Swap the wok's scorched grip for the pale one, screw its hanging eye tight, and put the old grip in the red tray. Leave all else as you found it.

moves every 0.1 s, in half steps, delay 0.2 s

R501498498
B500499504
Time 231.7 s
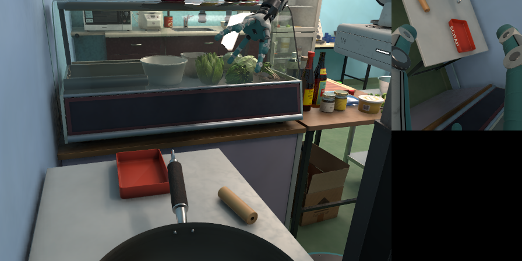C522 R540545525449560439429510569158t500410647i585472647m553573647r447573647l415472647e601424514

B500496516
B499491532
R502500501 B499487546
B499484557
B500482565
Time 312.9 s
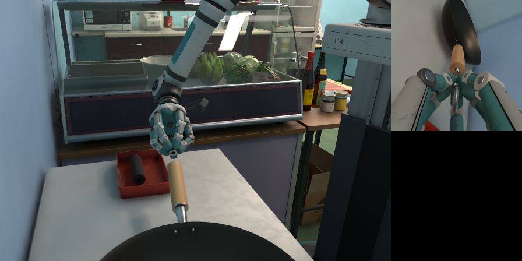C522 R490587425513529405409465477012t500485646i512496647m508510646r491512647l484495647e539484482

R503498499489470594500
R503498499489470594500
R503498499488470595500
R503498497488470595500t501509495m491488491r506488492l514503492
R503498497489474589500
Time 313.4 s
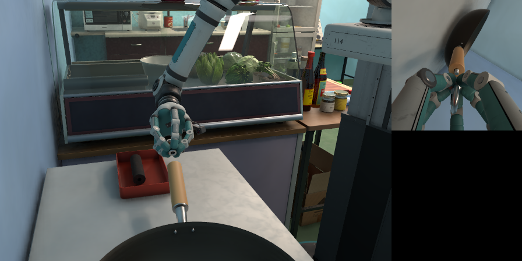C522 R490587424513529405478408469012t500485646i512496647m508510646r491512647l484495647e539484482

R503498499493484556500
Rt501509495i492505495l514504492
hold
R502498501500500500500
R503498499
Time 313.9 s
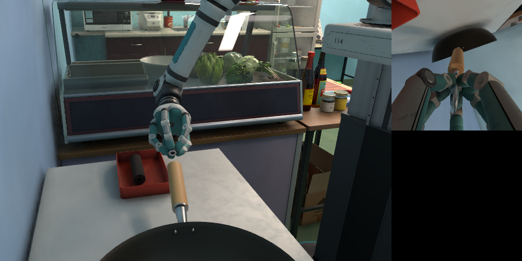C522 R490587424512529405531408476012t500484646i512496647m507510646r491511646l484494647e539484481

R504502486498498499500
R503506473496496498500
R505508469496496498500
R506506476
hold
R503498497
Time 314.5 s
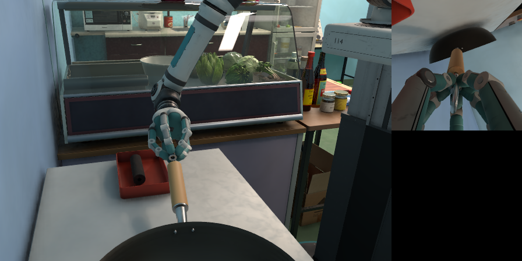C522 R490589419515527405530407478012t500484646i512496647m507510646r491511646l484494647e539488478

hold
hold
R501500498
R502500496
R502500495
R503500493t501510495i492504495m492488491r507489493l514505492
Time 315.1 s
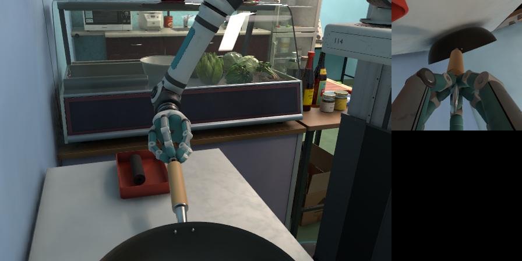C522 R491589417515527405530407478012t500484646i512496647m507510646r491511646l484494647e539488478

R504502491
R504502491
R502500495
hold
hold
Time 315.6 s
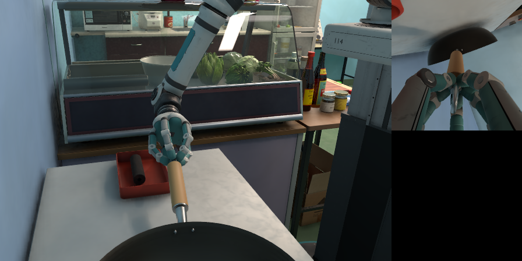C522 R491590415515527405530407478012t500485646i512496647m508510646r492512647l484495647e539488476

R501498498505512459500t501510494i491505494m491487490r507488492l515504491
R501496498513524416500t501511494l516504491
R503496499516528400500t501510494m490487490r506487492
R503496499514528399500t501510494i490506494
R500496500514528399500t501510494l516503491
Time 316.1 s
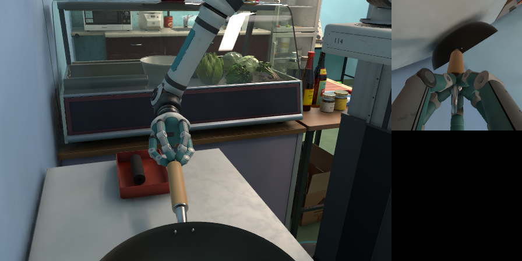C522 R491590415515527405490405471012t500485646i512495646m508509646r493512646l485496647e539488476

R500496500516528400500
R500496500516528400500
R500496500514528399500
R500498500514530399500t501511495i491507495r505487493l516502492
R500498500514530399500t501511495
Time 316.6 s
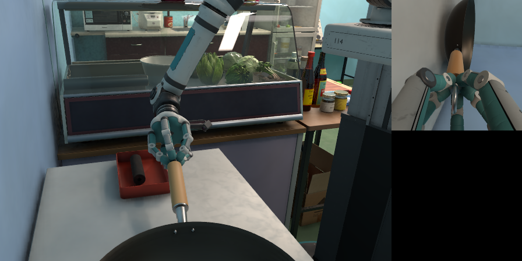C522 R490589415516527405412460474012t500485646i512495646m508509646r492512646l484495647e539488476

R500498500516528400500t501511494i491507494l516502491
R500498500516528400500
R500498500514530399500
R500498500514530399500
R500498500514528399500t501510494
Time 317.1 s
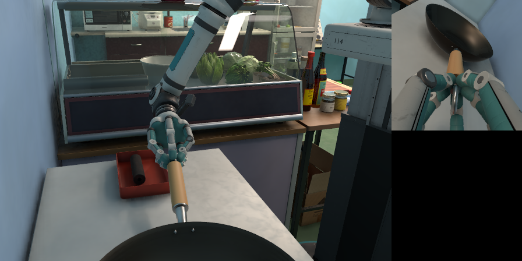C522 R490590415515527405414551501012t500485646i512496646m508510646r491512647l484495647e539489476

R502498501517528398500t501510494m490487490
R502498501517530398500t501510494
R503498499516530400500t501510494
R502500501514530399500t501510494
R502500501514530399500t501510494r505486492
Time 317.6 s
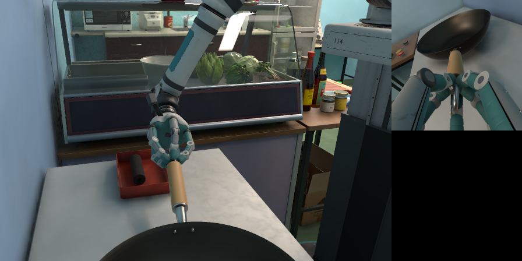C522 R490590415515527405494596527012t500485646i512496646m508510646r492512647l485495647e539489476

R504498500516528400500t501510494
R504498500516528400500t501511494
R504498500516530400500t501511494m489487490
R504498500514530399500t501511494
R504498500514528399500t501511494
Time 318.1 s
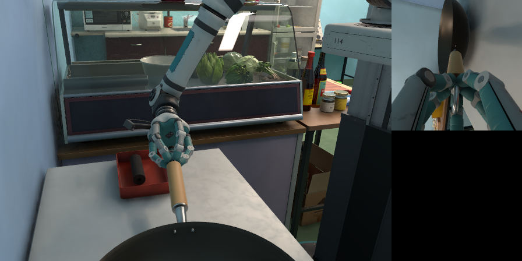C522 R490591415515527405579554528012t500485646i513496646m508510646r492512646l485495646e539489476

R504498500516528400500t502511494
R504498500517528398500t502511494
R504498500517530398500t502511494
R504498500516530400500t502511494
R504498500511522426500t502511494
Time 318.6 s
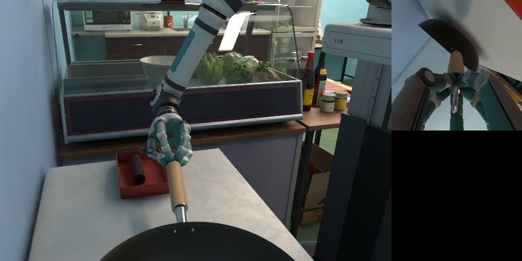C522 R491590415515527405593463505012t500485646i512496646m507510646r491511646l485495647e539489476

R502498501505508465500t502511494l516503491
Rt502511494m490487490
Rt502511494
Rt502511495i491506495m491487491r505487493l515503492
Rt501505498i496503498m496494497r503494497l508502497
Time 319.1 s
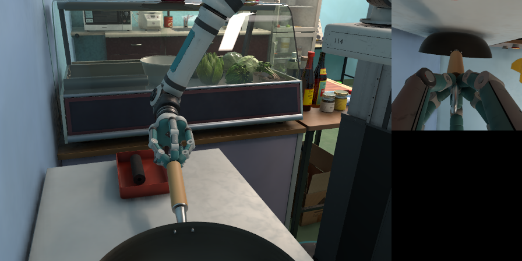C522 R491590415516527405568427491012t500485646i512496646m507510646r491511646l485495647e539489476

R503498499500500504500t500500499i500500499m499500500r501500500l501500500
R503498499499498506500t500499500i501500500m500500499r499500500l500500499
R503498499498498510500m500500499r499500499l500500499
R503498499494492532500t500500499i501500499m500501499r499500499l499500499
R500498500491482564500t500499500i502500500m501501500r499501500l499499500
R500498500488476587500t500497499i503499500m502503500r498503500l497499500
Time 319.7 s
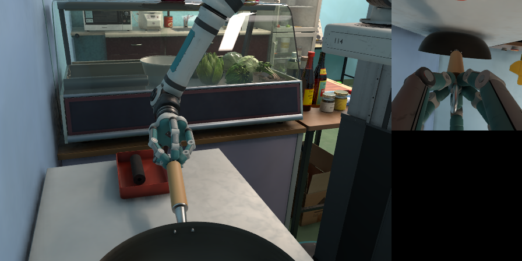C522 R491590415515527405573433493016t500483647i514495647m508511646r490513647l483494647e539489476

R500496500486472596500m502502500
R500496500484472600500t500499500r499502500l499500500
R500496500484472600500i503499500m502502500r499502500
R500498500486472601500
R502496501485472603500m501502501r500501500
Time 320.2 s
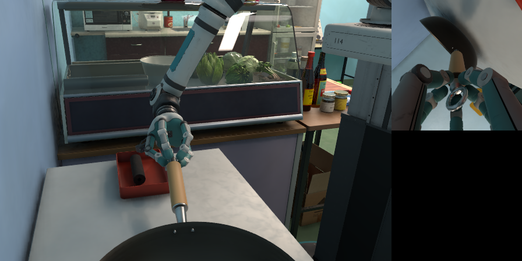C522 R490590415515527405598510518022t500480646i517494646m510514646r488515647l480493647e539489476

R504498502483470602500t500499500
R504498502484470600500
R502498501486472601500
R503496499486472601500
R504498500484470600500
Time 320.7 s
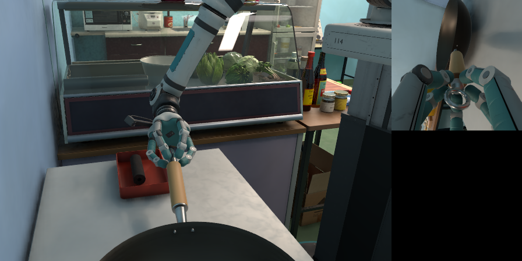C522 R490590415515527405541586531025t500479646i519494646m512516647r488516646l480493647e539489476

R504498502483470602500
R504498502483472602500
R504498502484472600500
R502500501486472601500
R502500501485472603500
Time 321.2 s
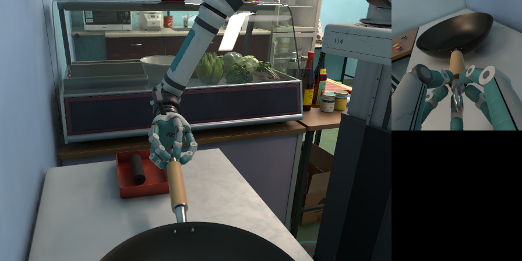C522 R491590415515527405447584515025t500479646i519494646m512516647r488516646l480493647e539488476

R503498499485470603500
R502498501484470600500
R502500501484470600500
R504500502486472601500
R502498501485472603500
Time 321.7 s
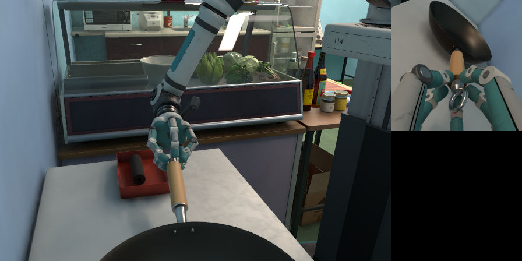C522 R491590415515527405401506486025t500479646i519494646m512516647r488516646l480493647e539489476

R500498500483472602500
R502500501484470600500
R502500501486472601500
R500498500486472601500
R500498500486472601500
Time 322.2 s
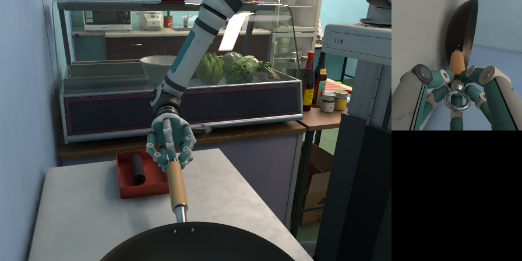C522 R491590415516527405445422469025t500479646i519494646m512516647r488516646l480493647e539489476

R500498500485470603500
R502498501486476586500
R502498501492486547500
hold
hold
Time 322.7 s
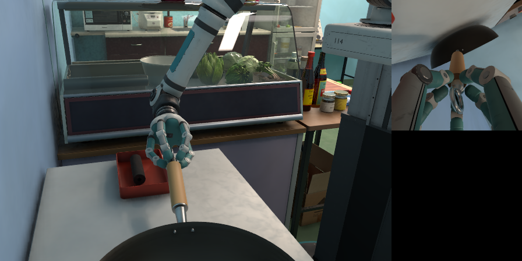C522 R490591415515527405529407478025t500479646i519494646m512516647r488516646l480493647e539490476

Ri499500500m499499500r500499500l501501500
R503496499501502498500t500504500i496501500m497496500r503497500l505502500
Ri496502500m497495500r503496500
R502498501499500497500t500504500i495502500m497495499r503496500l506502499
R502500501501502494500t500504500i495502500m496495499r503496500l506502499
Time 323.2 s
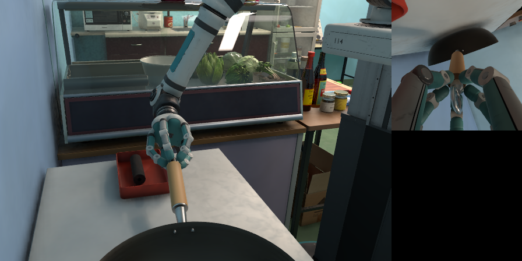C522 R490590415515527405531407478019t500482646i517494647m510514647r490514647l484495647e539489476

R502500501502504486500t500504500i495502500m499499499r500499499l501500499
R504498502508512453500t500504500i500500499
R504498500512522420500t500502499i496501497m496495497r503495497l506502497
R503498499514528404500t500505497i492503495m492490494r507489494l512504495
R502498501516528400500t500508494i487505493m489487491r509485491l516505492
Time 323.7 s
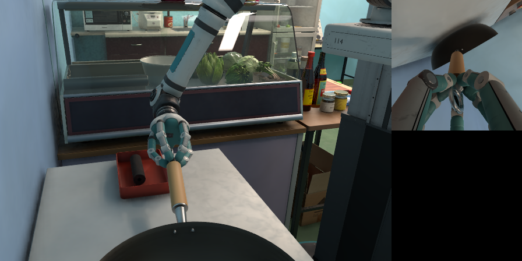C522 R491590415516527405496404472016t500486647i513495646m510513647r491515647l484495647e539489476

R504498502516528400500t500509494m488487490r508484491
R504498502516528400500m487488491
R504498502516528400500i488506493m487489491r507485492
R502498501516528400500l515505491
R502498501516530400500
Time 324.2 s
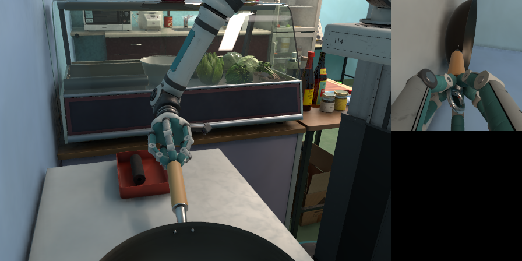C522 R491590415516527405416454473013t500486646i512495646m510511647r492514647l486496647e539489476

R502498501516530400500
R502498501514528399500
R502498501513528401500m486490491r506485491
R502498501515528402500
R502496501516528400500
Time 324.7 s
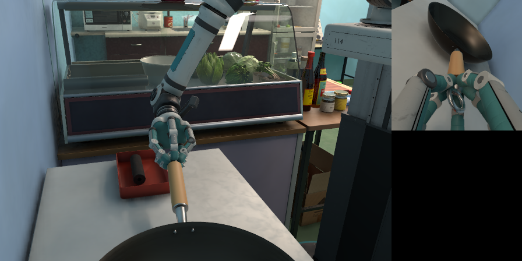C522 R491590415515527405411545498013t500486646i512495646m510511647r492513647l486495647e539489476

R502498501514528399500
R500498500514530399500i489507493r506485491
R500498500516530400500
R500498500516528400500
R500498500516528400500
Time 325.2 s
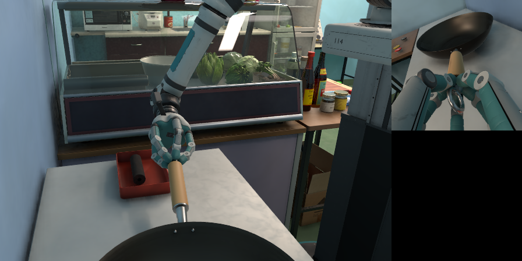C522 R491590414515527405486596525013t500486646i512496646m509511647r491513647l486495647e539489476

R500498500516528400500
R500496500515530402500
R502498501515530402500
R502498501514530399500t500508496i489505494l515507491
R502498501514530399500
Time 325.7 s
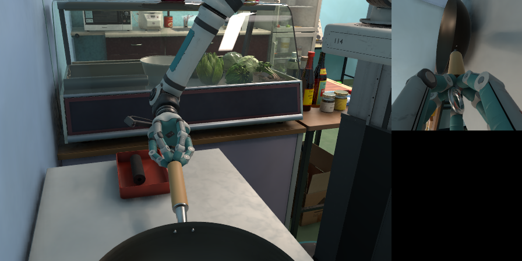C522 R490590414515527405573561530014t500486646i512497646m509512647r491513647l486495647e539489476

R502496501516528400500
R502496501516528400500
R500498500515528402500
R502498501515530402500
R502498501516530400500
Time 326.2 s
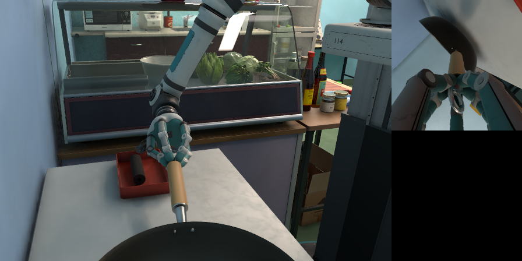C522 R490590415516527405596472508014t500486646i512497647m509512647r491513647l486495647e539489476

R502498501511522426500i489504493r508485491l514508491
R502498501504510467500
R502498501501502492500
hold
Ri491504494m489489491r507486491l514508491
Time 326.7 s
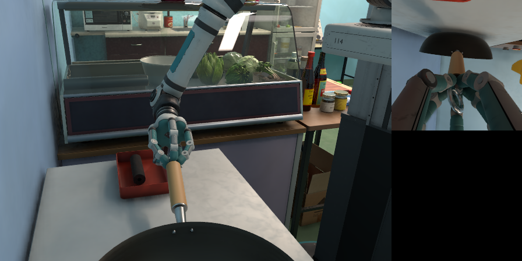C522 R490591415515527405569428490013t500486646i512496646m508512647r491513647l486495647e539489476

Rt500504498i495502497m494495496r504493496l507504496
R502498501498500504500t500499500i499500500m499500500r500500501l500500501
R502498501499498506500i501500500m500501500r500501500l499500500
R503498499500496511500r499500500
R503496499496490533500t500499499i501500499m500501499r500500499l499500499
R500496500489482563500i501499499m501501499r499501499
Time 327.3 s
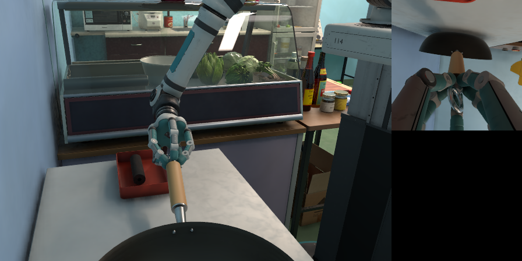C522 R490591415515527405572431492017t500484646i514496647m510513648r490514648l484494648e539489476

R500496500486476586500t500495500i504498500m503504500r498504500l496499500
R500496500486474596500t500496500i504498500m502503500r498503500l496499500
R500496500484472600500t500498500i503499500
R502498501484470600500i502499500m501501500
R504498502486472601500t500500501l500501500
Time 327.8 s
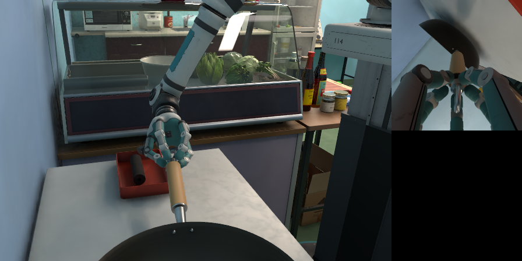C522 R490590414515527405599501516024t500480646i518494646m512516647r488517647l480493647e539489476

R503496499486472601500
R503496499484472600500l501501499
R504498500483470602500
R504498502485470603500
R504498502486472601500
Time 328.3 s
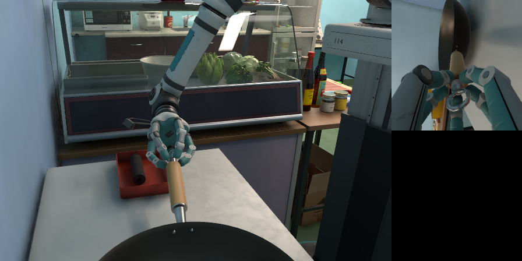C522 R490590414515527405549581531025t500480647i519493646m512517647r488517647l481494647e539489476

R504498502484472600500
R504498502484470600500
R502498501484470600500
R503498499483472602500
R504500500483472602500
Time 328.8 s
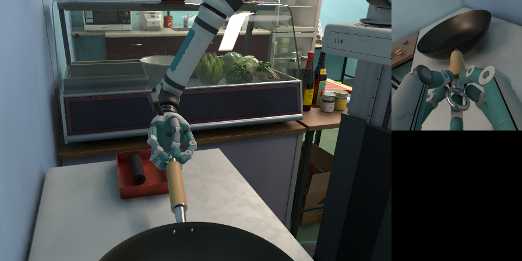C522 R490590415516527405455588518025t500480647i519493646m512517647r488517647l481494646e539489476

R504500502486472601500
R504500502486472601500
R502498501485470603500
R502498501485470603500
R502498501484472600500
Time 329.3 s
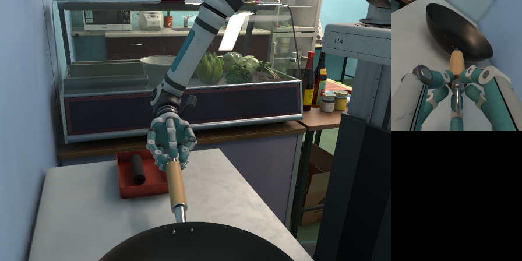C522 R491590415515527405402514488025t500480647i519493646m512517647r488517647l481494646e539489476

R502500501484472600500
R502500501486470601500
R500498500486470601500
R500498500484472600500
R502498501483472602500
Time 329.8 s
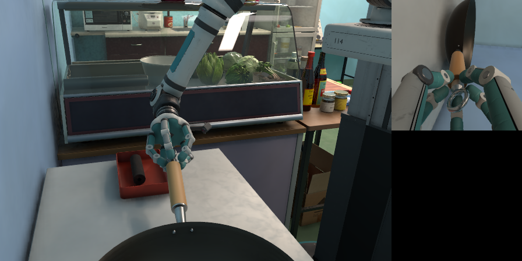C522 R490590415516527405438428469025t500480647i519493646m512517647r488517647l481494646e539489476

R502498501485472603500
R500498500486472601500
R500498500487476584500
R502498501492486547500
R502498501
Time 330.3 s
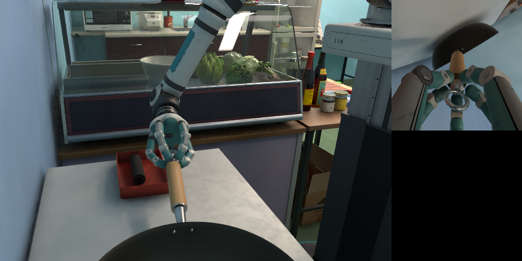C522 R490590415515527405525406478025t500480647i519493646m512517647r488517647l481494646e539490476

hold
hold
Rt500503499i498501500m498497499r502497499l502501500
Rt500506499i496502500m496495499r504495499l504501500
R502498501501500498500t500505500i496502500r503495500l504501500
R502498501502502496500t500504500i495502500m497496500r503496500l505501500
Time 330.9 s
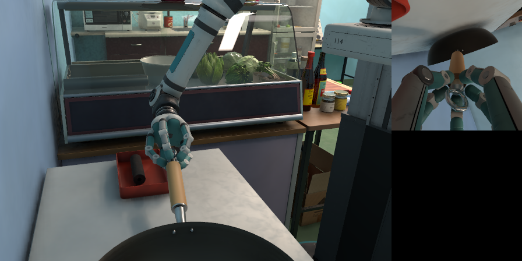C522 R490590415515527405532408479020t500483646i517494647m511514647r489515647l482494646e539490476

R502498501501502494500t500504500i495501500m500501500r500500499l505502500
R503498499501504487500t500501500i499500500m499499500r501498499l501500500
R503498499507514455500t500503498i495502496m495494496r505493496l506502496
R504498500512522420500t500506496i490504493m492489493r508488493l511503493
R504498500514526404500t500508495i489505493m491490492r508488493l512503493
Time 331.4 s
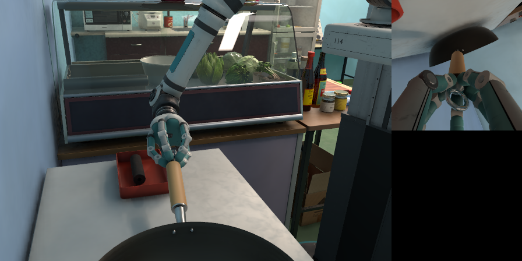C522 R490590415515527405514404475015t500486647i514495647m510513647r491514647l485495647e539489476

R504498502516528400500t500509495i488505493m489490492r508487492l513504492
R502498501516528400500
R502498501516528400500
R504498502516528400500i488505493
R504498502516530400500
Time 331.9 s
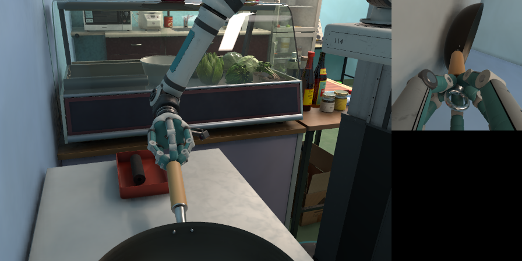C522 R490590414516527405428438470013t500487646i513495646m510511646r492513647l486495646e539489476

R502496501516530400500
R502496501514528399500
R502498501514528399500
R502498501516528400500
R502496501516528400500
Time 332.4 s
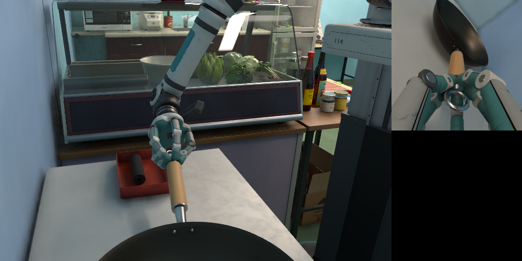C522 R490590414516527405404527492013t500487646i513495646m510511646r492513647l486495646e539489476

R502496501516530400500i489506493m488491492r507487492
R502498501515530402500
R500498500513528401500
R500498500514528399500
R500498500516528400500
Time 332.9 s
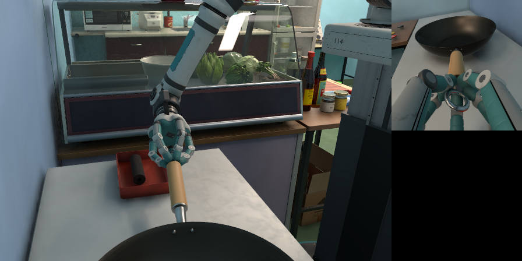C522 R490590414515527405466592520013t500487646i513496646m509512646r491513647l486495646e539489476

R500498500516530400500
R500498500516530400500
R501498503516528400500
R502498501516528400500
R502498501516530400500
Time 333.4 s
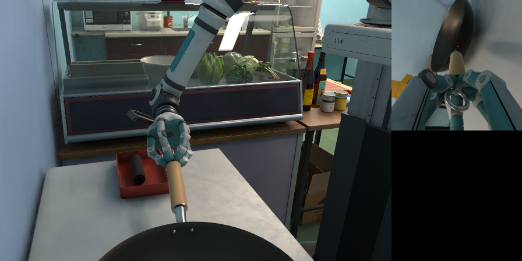C522 R490590414516527405559575531013t500487646i513496646m509512646r491512647l486495646e539489476

R502498501515530402500
R502498501513528401500
R502498501514528399500
R502498501516528400500
R502498501516528400500
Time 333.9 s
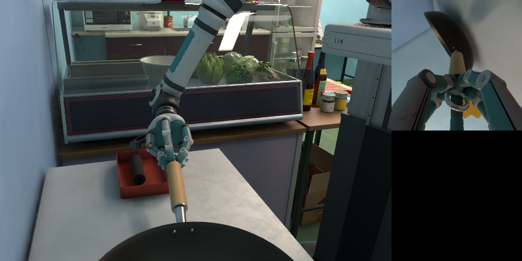C522 R490590414516527405599491514013t500487646i513496646m509512646r491512647l487495646e539490476

R502498501516530400500
R502498501511522426500i488504493m488491492l511505493
R502498501506510468500
hold
R500498500500500500500t501505497i493503496m490494495r505491495l508504496
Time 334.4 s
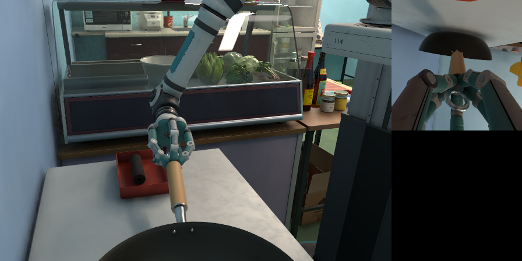C522 R490590414515527405569428491013t500487646i513496646m509512646r491512647l486495646e539490476

hold
R502498501m490494494
hold
Rt500503498i496502498m495497497r503495497l504502497
R502498501501500503500t500501500i500501500m500500501r501500500l501500500
R502498501499498506500t500499500i501500500r500501500l499500500
R502498501498496510500m500501500
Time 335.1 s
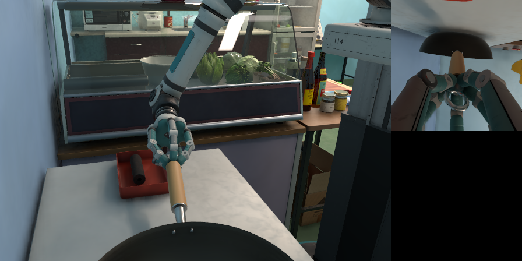C522 R490590414515527405570429491015t500486646i514495646m510512647r491513647l485495646e539490476

R503498499496492529500t500499499i501500499m500501499r499500499l499500499
R503498499491484559500t500499500m501501499r499501500
R500496500487476584500t500496500i504499500m502503499r498503500l496499500
R500496500486472596500t500497500i503499500r498504500
R502496501484472600500i502499500r499502500l498499500
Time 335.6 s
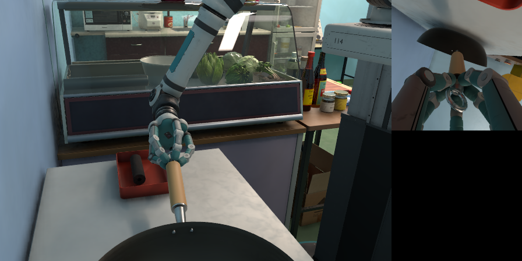C522 R490590414515527405593463504020t500483646i516495646m511514646r489515647l483494646e539490476

R502496501484472600500t500499500
R502498501486472601500
R503498499485472603500t500499501i501500501
R504496500483472602500l499500501
R504496502484470600500
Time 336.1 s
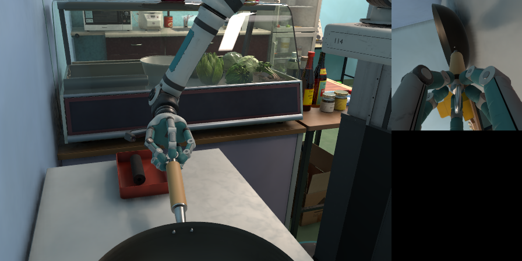C522 R490590414515527405579554528024t500481646i519494646m512516646r488517647l481493646e539489476

R504498502486470601500t500499500
R504498500486472601500
R503498499484472600500
R502498501484470600500
R504498502483470602500
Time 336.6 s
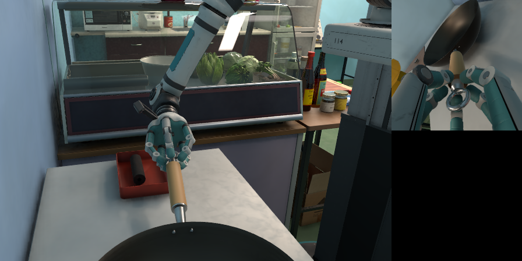C522 R490590414515527405495596527025t500479647i519494647m512516646r488517647l480493647e539489476

R504498502483472602500
R504500502484472600500
R502500501486472601500
R502498501486472601500
R503498499486470601500
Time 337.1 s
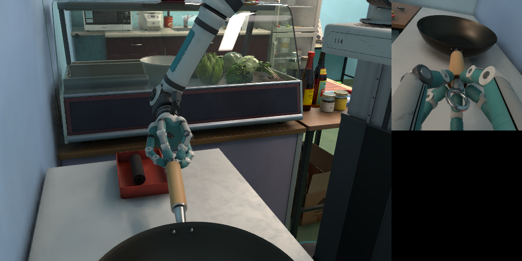C522 R490590414515527405414552501025t500479647i519494647m512516646r488517647l480493647e539489476

R504500500483470602500
R502500501483472602500
R501498503484472600500
R502498501486472601500
R502500501486472601500
